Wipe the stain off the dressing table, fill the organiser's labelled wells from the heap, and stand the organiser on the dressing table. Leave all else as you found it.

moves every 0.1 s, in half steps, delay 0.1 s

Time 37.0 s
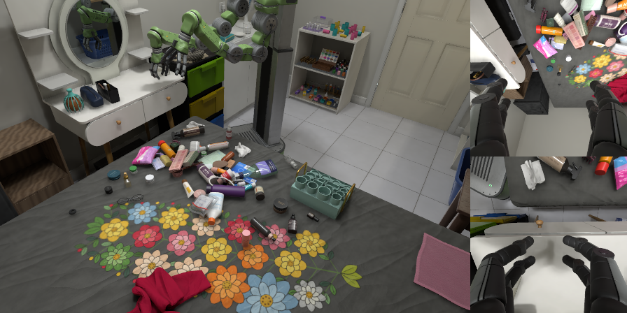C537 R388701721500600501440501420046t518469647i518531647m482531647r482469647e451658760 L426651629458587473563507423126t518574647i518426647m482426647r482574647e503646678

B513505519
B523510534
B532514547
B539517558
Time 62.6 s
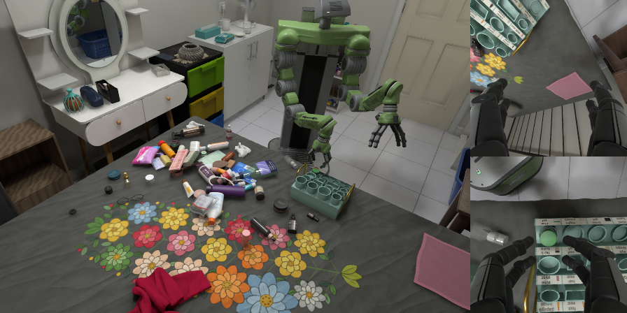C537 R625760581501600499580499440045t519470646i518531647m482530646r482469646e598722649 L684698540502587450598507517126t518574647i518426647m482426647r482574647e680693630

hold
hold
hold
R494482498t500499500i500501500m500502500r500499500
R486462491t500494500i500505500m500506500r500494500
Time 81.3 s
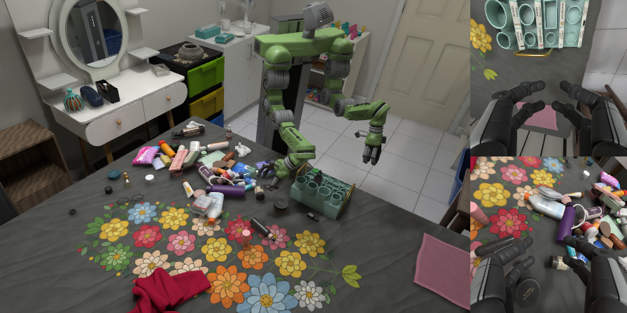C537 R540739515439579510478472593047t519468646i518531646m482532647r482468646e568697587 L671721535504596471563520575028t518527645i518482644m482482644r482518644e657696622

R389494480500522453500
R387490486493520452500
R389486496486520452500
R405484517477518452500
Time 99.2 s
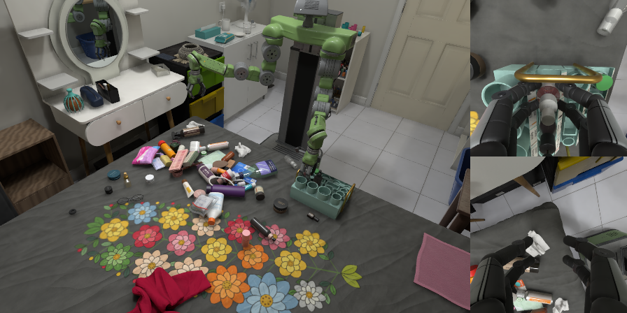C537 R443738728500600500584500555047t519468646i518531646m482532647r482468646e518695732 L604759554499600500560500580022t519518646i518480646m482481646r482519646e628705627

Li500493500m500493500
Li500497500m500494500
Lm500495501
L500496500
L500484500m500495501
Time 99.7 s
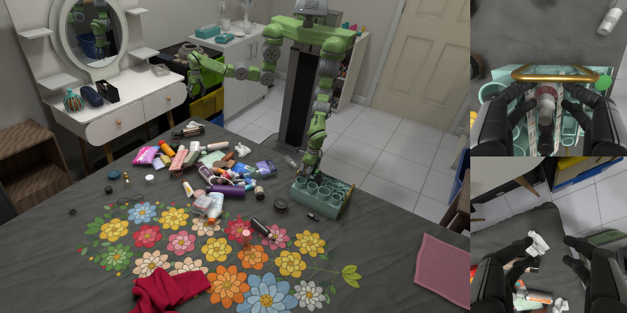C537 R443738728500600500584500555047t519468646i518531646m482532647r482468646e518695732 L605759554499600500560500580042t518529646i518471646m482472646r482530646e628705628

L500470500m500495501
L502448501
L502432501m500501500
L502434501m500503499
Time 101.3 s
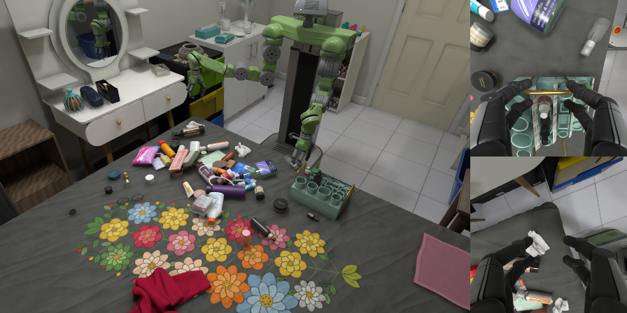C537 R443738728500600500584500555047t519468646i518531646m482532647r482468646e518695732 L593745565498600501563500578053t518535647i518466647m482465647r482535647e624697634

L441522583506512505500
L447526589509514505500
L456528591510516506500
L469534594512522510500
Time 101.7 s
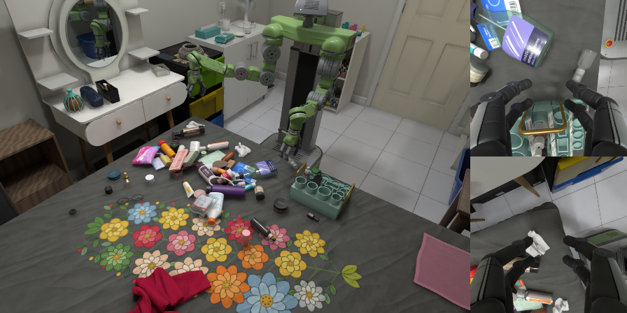C537 R443738728500600500584500555047t519468646i518531646m482532647r482468646e518695732 L579750585495600506570499571054t518535647i518465647m482465647r482535647e624700647

L490538593514526512500
L529540574515528513500
L565538547515528513500
L586528512512522510500
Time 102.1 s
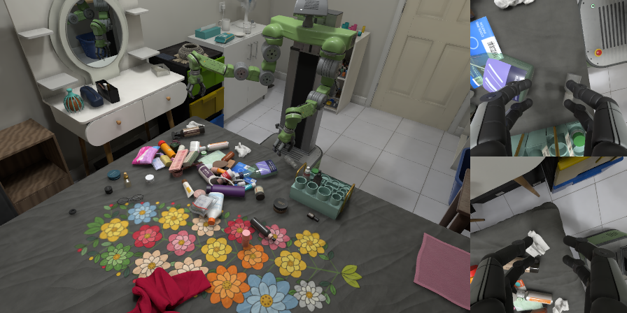C537 R443738728500600500584500555047t519468646i518531646m482532647r482468646e518695732 L578756601491598515581499559054t518535647i518465647m482465647r482535647e628705655

L588516482508514506500
L570508472505508504500
L550504477
L526500488
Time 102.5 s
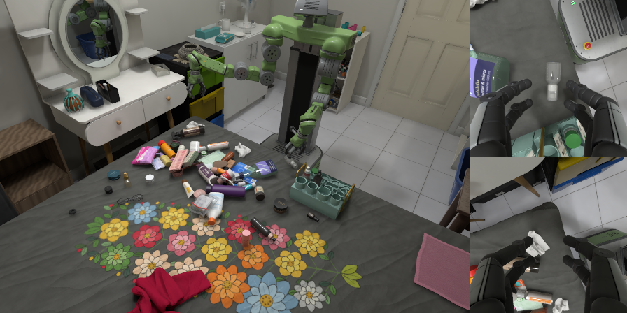C537 R443738728500600500584500555047t519468646i518531646m482532647r482468646e518695732 L595761600487597522587500549054t518535647i518465647m482465647r482535647e634707657

L511500496
hold
hold
hold
hold
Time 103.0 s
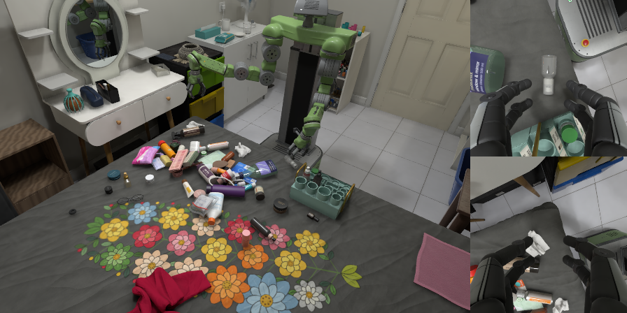C537 R443738728500600500584500555047t519468646i518531646m482532647r482468646e518695732 L598761599487597522587500549054t518535647i518465647m482465647r482535647e634707656

hold
L500514503
L496530507
L494548513500502500500
L494560516
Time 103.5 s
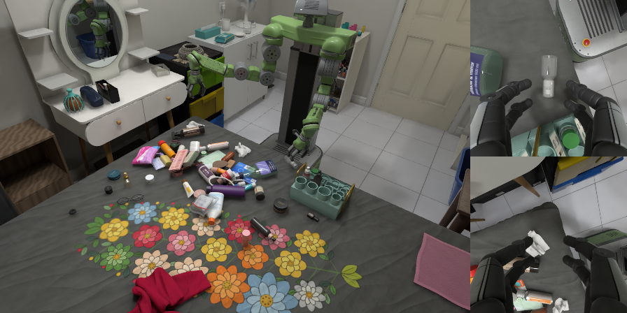C537 R443738728500600500584500555047t519468646i518531646m482532647r482468646e518695732 L597765600487597522587500549054t518535647i518465647m482465647r482535647e634709656

L494562516
L494556513
L494542510
L496528507
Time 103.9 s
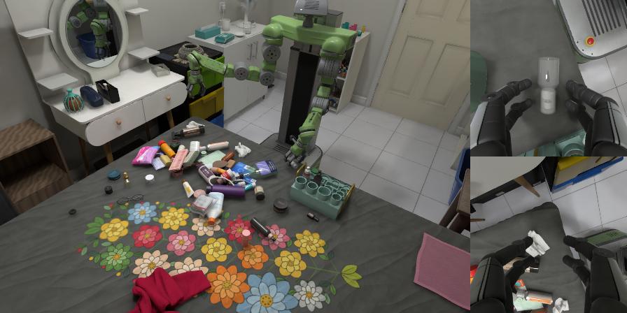C537 R443738728500600500584500555047t519468646i518531646m482532647r482468646e518695732 L596778603488597523588500548054t518535647i518465647m482465647r482535647e635715659

L499514504
hold
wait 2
Lt500494500i500505500m500505500r500495500
hold
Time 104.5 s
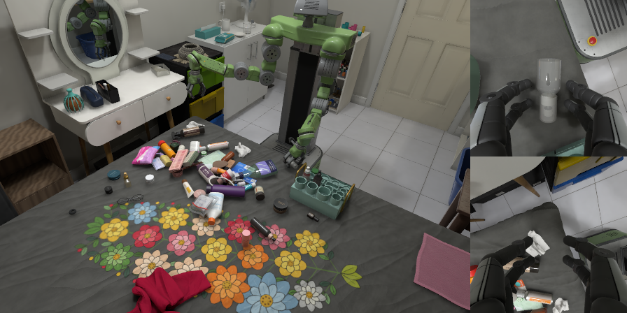C537 R443738728500600500584500555047t519468646i518531646m482532647r482468646e518695732 L595780603488597523588500548054t518535647i518465647m482465647r482535647e635717659

Lt500494500i500505500m500505500r500495500
Lt500494500i500505500m500505500r500494500
Lt500494500i500505500m500505500r500494500
Lt500494500i500505500m500506500r500494500
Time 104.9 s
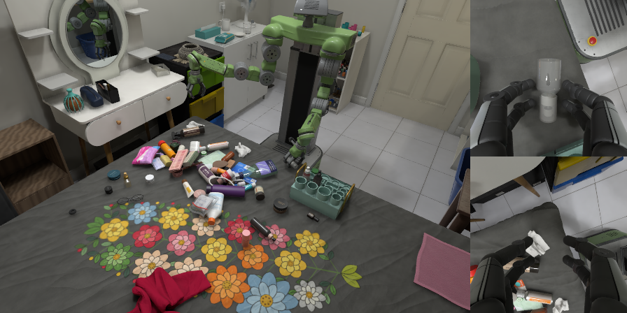C537 R443738728500600500584500555047t519468646i518531646m482532647r482468646e518695732 L595780603488597522588500548042t518528647i518470647m482470647r482529647e635717659

Lt500494500i500505500m500506500r500494500
Lt500499500i500501500m500506500r500494500
Lt500500499m500506500r500494500
Lm500506500r500494500
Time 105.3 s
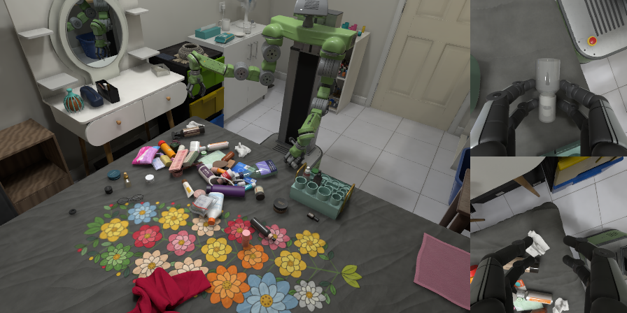C537 R443738728500600500584500555047t519468646i518531646m482532647r482468646e518695732 L595780603488597522588500548035t518524648i518472647m482477647r482522647e635717659

Lm500500499r500494499
Lt500492498i500510498m500509497r500492497
Lt500486496i500519494m500518493r500484493
Lt500481494i500526491m500526490r500478490
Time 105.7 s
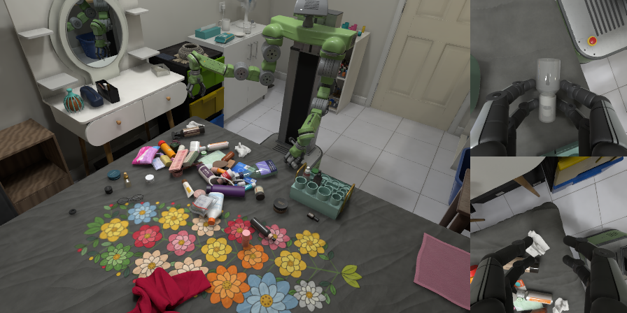C537 R443738728500600500584500555047t519468646i518531646m482532647r482468646e518695732 L595780603488597523588500548035t518524647i518473647m482478647r482519647e635717659

L503490500
L503472500t500483494
L507448495499504504500m500524490e501486498
L516424487500510513500e505484497
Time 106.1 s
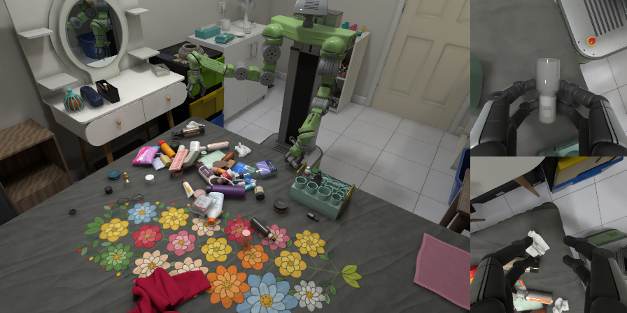C537 R443738728500600500584500555047t519468646i518531646m482532647r482468646e518695732 L595777603487597522588500548032t518522647i518474647m482480646r482518646e635715660

L533424476497520526500e512490495
L554448464491530539500
L567470457484536547500
L568478455477538549500
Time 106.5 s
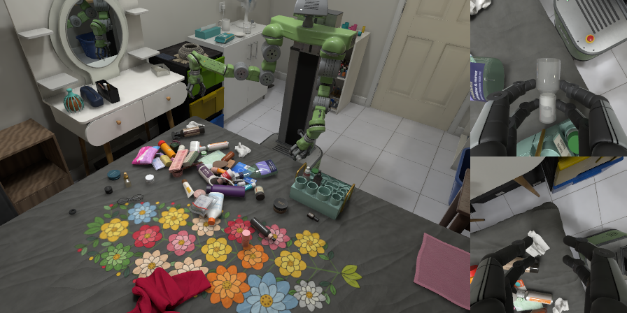C537 R443738728500600500584500555047t519468646i518531646m482532647r482468646e518695732 L601764599474594522592517536032t518522647i518474647m482480646r482518646e638714659

L568478455470536548500
L568478455464532546500
L566480456458530541500
L563480456452526538500
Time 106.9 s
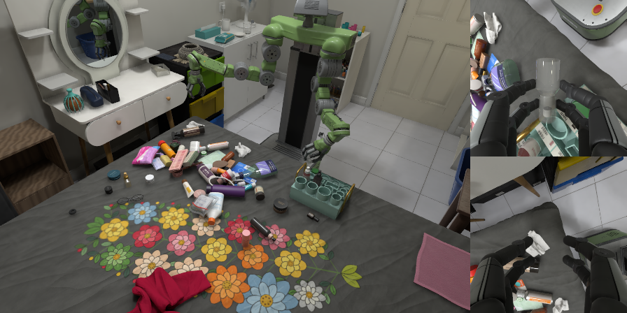C537 R443738728500600500584500555047t519468646i518531646m482532647r482468646e518695732 L616759588444582513583556501032t518522647i518474647m482480646r482518646e644717655

L560480453448522535500
L555480452443520531500
L554480451440516525500
L549480450438512521500
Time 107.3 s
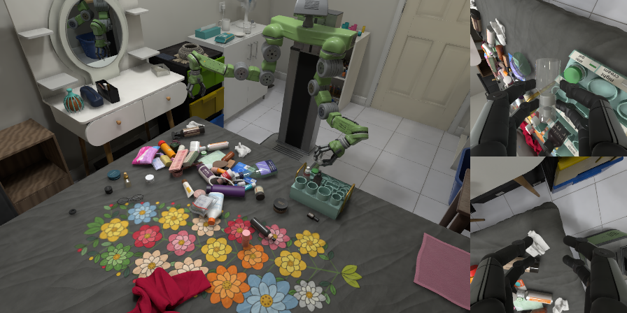C537 R443738728500600500584500555047t519468646i518531646m482532647r482468646e518695732 L626755578428569497567568469032t518522647i518474647m482480646r482518646e648721653

L545480446436508517500
L539482444436504512500
L532482440434500507500
L523482435433496502500
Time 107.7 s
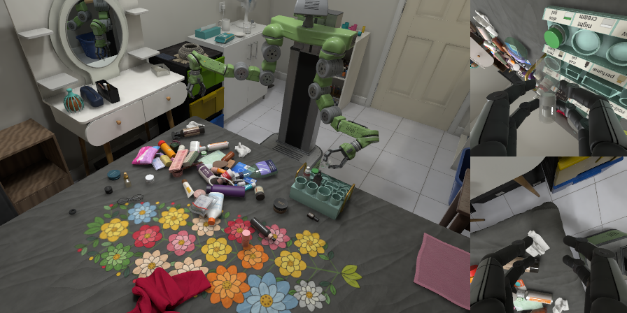C537 R443738728500600500584500555047t519468646i518531646m482532647r482468646e518695732 L636750565418550472554551434032t518522647i518474647m482480646r482518646e654728651

L510480425433492496500
L495482415435488493500
L478486411442488491500
L461494415456488490500
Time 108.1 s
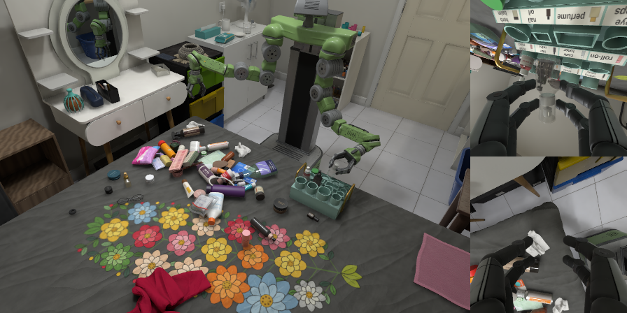C537 R443738728500600500584500555047t519468646i518531646m482532647r482468646e518695732 L638746550420535451557520421032t518522647i518474647m482480646r482518646e654731649

L459506434472490493500
L473520464487494497500
L487524487
hold
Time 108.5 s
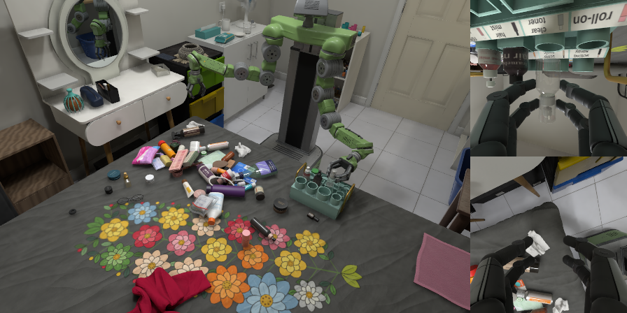C537 R443738728500600500584500555047t519468646i518531646m482532647r482468646e518695732 L631747536425526440562499422032t518522647i518474647m482480646r482518646e652733646

hold
hold
hold
hold
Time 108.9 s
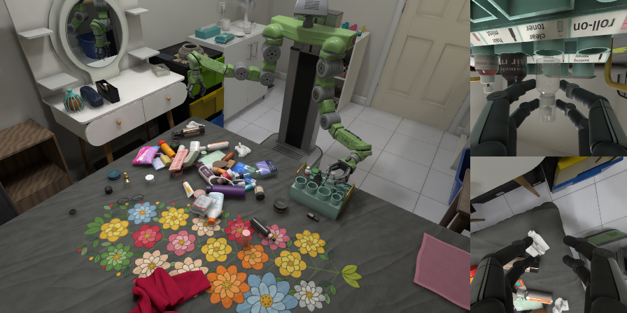C537 R443738728500600500584500555047t519468646i518531646m482532647r482468646e518695732 L631749535425526439563499422032t518522647i518474647m482480646r482518646e652733646

L499504502e498486499
L497508500498502499500
L497514500
L499520502
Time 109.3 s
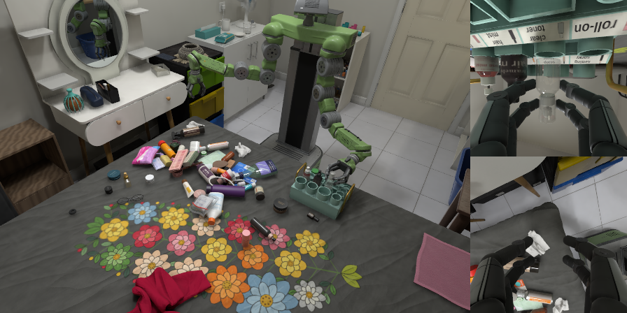C537 R443738728500600500584500555047t519468646i518531646m482532647r482468646e518694732 L630750535425526440562499422032t518522647i518474647m482480646r482518646e652731646

L502520501
L502522501
L499530502
L500526500
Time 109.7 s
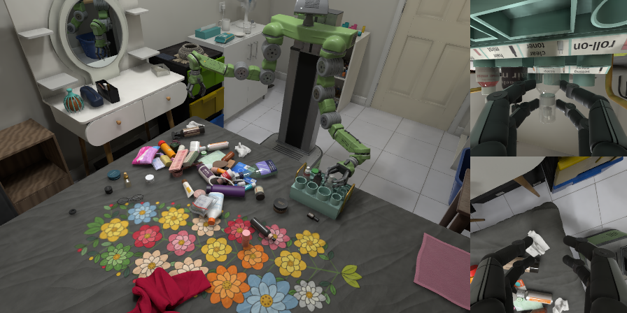C537 R443738728500600500584500555047t519468646i518531646m482532647r482468646e518694732 L630755535425526440562498422032t518523647i518474647m482480646r482518646e652732646

L502518501
hold
hold
hold
Lt500487496i500519494m500518493r500484494
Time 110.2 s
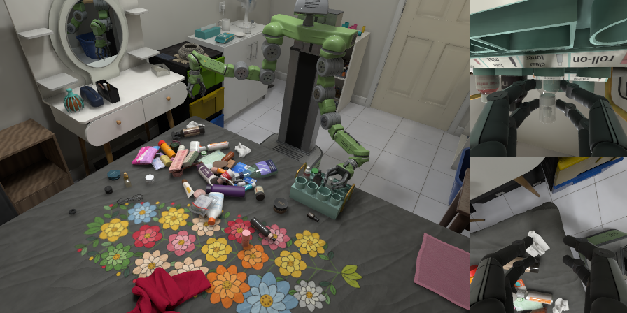C537 R443738728500600500584500555047t519468646i518531646m482532647r482468646e518694732 L630758535425526440562498422032t518522647i518474647m482480646r482518646e652732645

Lt500496498i500507498m500506498r500494498
Lt500501500i500499500m500499500r500501500
Lt500501500i500499500m500499500r500501500
Lt500501500i500498500m500498500r500501500
Lt500502500i500498500m500498500r500502500
Lt500505500i500495500m500493500r500507500
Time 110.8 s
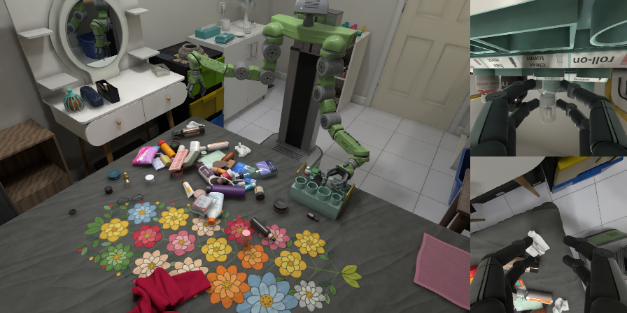C537 R443738728500600500584500555047t519468646i518531646m482532647r482468646e518694732 L630758535425526440562499422037t518525647i518472647m482478647r482520647e652732645

Lt500506500i500495500m500492500r500510500
Lt500504500i500497500
Li500501500
L503498503
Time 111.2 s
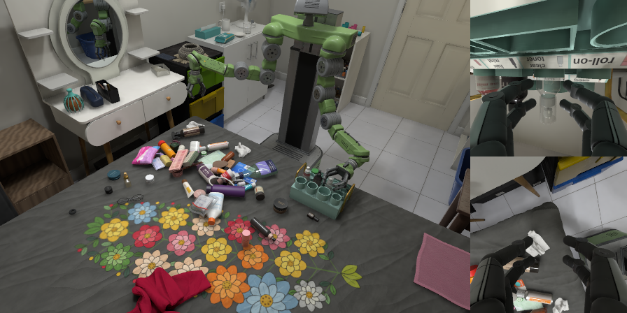C537 R443738728500600500584500555047t519468646i518531646m482532647r482468646e518694732 L630758535425526440562499422047t518531647i518468647m482471647r482529647e652732645

L511494509
L523490519
L541480535
L554472545
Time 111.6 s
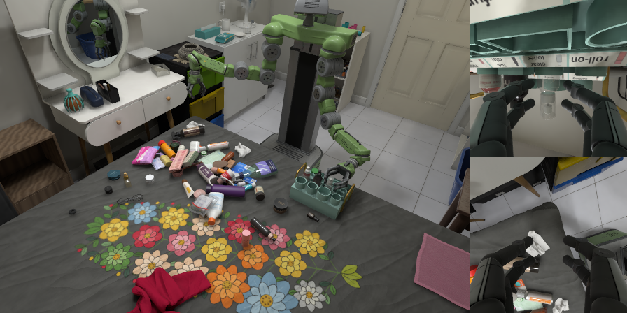C537 R443738728500600500584500555047t519468646i518531646m482532647r482468646e518694732 L633757537425526440562498422045t518531647i518469647m482469647r482530647e652732646

L548466540
L532466527
L517480514
hold
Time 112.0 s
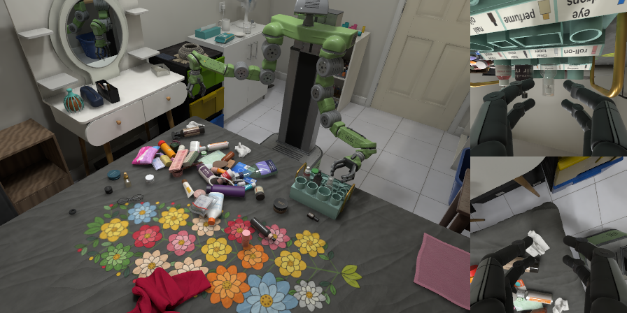C537 R443738728500600500584500555047t519468646i518531646m482532647r482468646e518694732 L642751545425526439562498422045t518531647i518469647m482469647r482530647e654733651

hold
L500498500
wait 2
L495482503507500504500t500502500i500497500m500498500r500503500
L486464507515500507500t500508500i500492500m500492500r500508500
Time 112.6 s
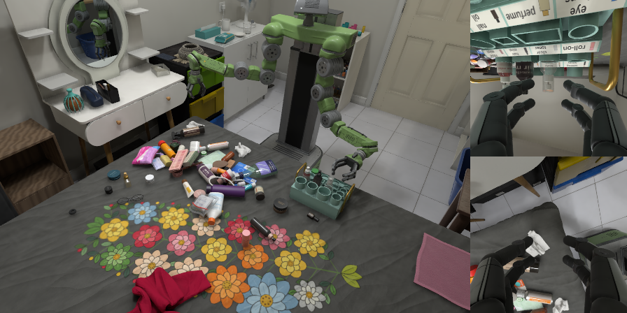C537 R443738728500600500584500555047t519468646i518531646m482532647r482468646e518694732 L642750545425526440562498422045t518531647i518469647m482469647r482530647e654732651

L469442513529500512500
L453432518546500517500
L441438524554500519500
L436454527560498519500
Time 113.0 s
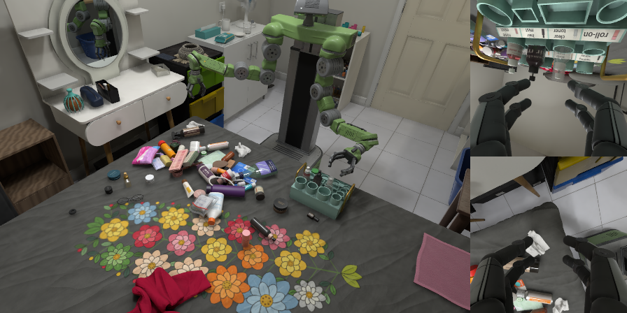C537 R443738728500600500584500555047t519468646i518531646m482532647r482468646e518694732 L635738548422533447562524425060t518538647i518462647m482462647r482538647e652728651

L432466529563494518500
L432476529564492517500
L430484528564492514500
L430488528564490511500
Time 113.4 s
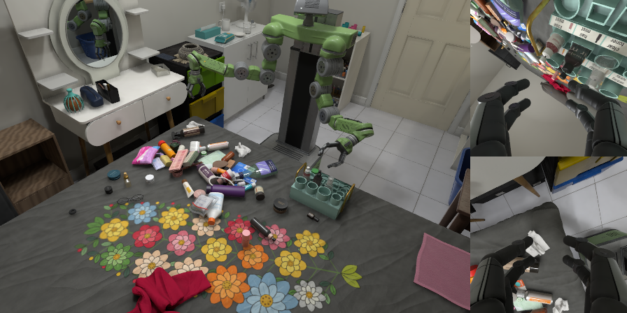C537 R443738728500600500584500555047t519468646i518531646m482532647r482468646e518694732 L622733554420544459560557444061t518539647i518462647m482462647r482538647e649725650

L429492529563486508500
L429494529564484504500
L429498529564482501500
L429500529562480500500
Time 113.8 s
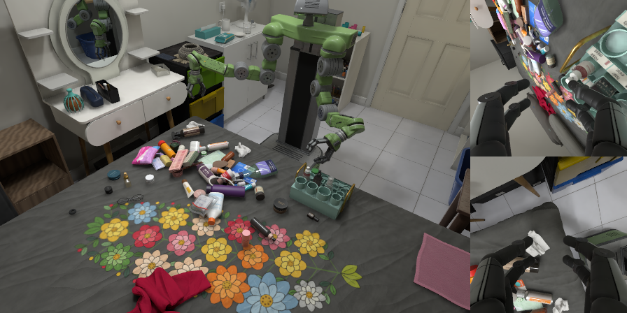C537 R443738728500600500584500555047t519468646i518531646m482532647r482468646e518694732 L607731560421555474560578481061t518539647i518462647m482462647r482538647e646720649

L428504531561476496500
L428506531560474493500
L429508529557472491500
L427510528556470489500
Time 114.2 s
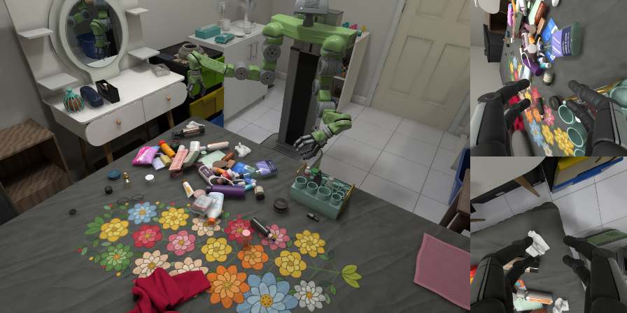C537 R443738728500600500584500555047t519468646i518531646m482532647r482468646e518694732 L590733568427567490562572532061t518539647i518462647m482462647r482538647e639713647

L426510529554466485500
L426512529552464484500
L427514528549462481500
L427516528548460480500
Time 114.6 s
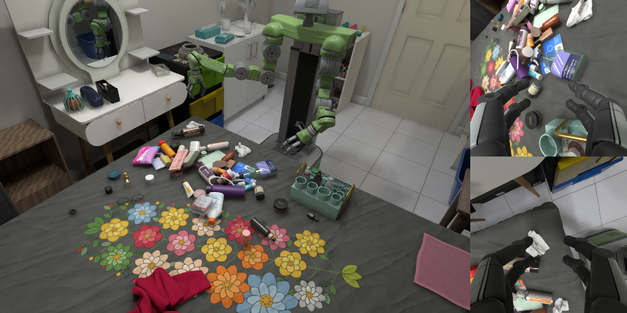C537 R443738728500600500584500555047t519468646i518531646m482532647r482468646e518694732 L576735573435576499557549565061t518539647i518462647m482462647r482538647e635709646

L429516529545458477500
L429516529540456476500
L427518528537454474500
L429520526535452474500
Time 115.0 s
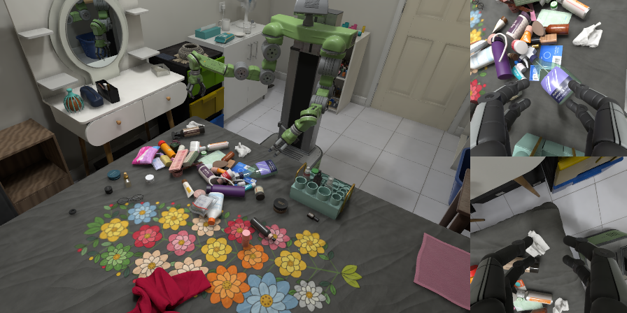C537 R443738728500600500584500555047t519468646i518531646m482532647r482468646e518694732 L561739580447585508539515591061t518539647i518462647m482462647r482538647e627703642

L433520525530452473500
L440520523525454474500
L452514517517464480500
L467510514512474486500
